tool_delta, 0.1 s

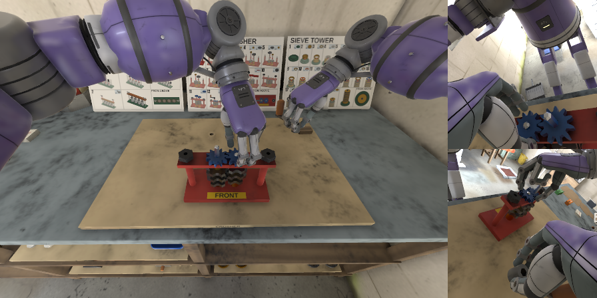R 210 274 370, -2 100 5, -94 -1 -34, 15, tips 16 31 124, 25 61 125, 5 62 126, -10 42 56. L 28 251 244, 0 100 0, -44 0 90, 43, tips 14 -18 124, 23 -76 125, 6 -77 125, -10 -43 56. Base. Head 0 45. Camera 405, 0 71 71, 100 0 0

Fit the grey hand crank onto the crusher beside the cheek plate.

R508549481498498478485t502526489i497486495m500486494r500500500 L515507472500502484508t500504500i500498500m500497500r500501505 B500500500
